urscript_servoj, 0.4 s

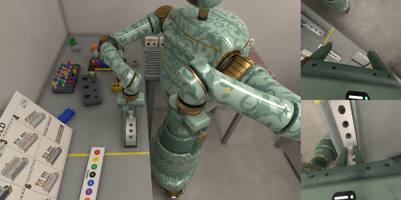R joints 77 11 -87 103 -145 115 -10, 368 15 91, 1 0 -100, 90 -44 1, 22. L joints 136 70 -108 119 158 -127 95, 356 330 327, 1 0 -100, 0 100 0, 110. Torso joints 401. Base. Camera 619 559 805, -38 -59 -72, -87 50 5
servoj([1.3460, 0.1930, -1.5205, 1.8044, -2.5293, 1.9992, -0.1789]) # right
rq_move(205) # right
servoj([2.3805, 1.2177, -1.8857, 2.0817, 2.7572, -2.2215, 1.6562]) # left
rq_move(0) # left
set_torso([0.401])
set_base([0.000, 0.000, 0.0000])

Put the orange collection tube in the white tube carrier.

servoj([1.4125, 0.1970, -1.4871, 1.8285, -2.4725, 2.0508, -0.1899]) # right
servoj([2.3816, 1.2188, -1.8858, 2.0832, 2.7579, -2.2221, 1.6572]) # left
set_base([0.000, 0.000, 0.0001])
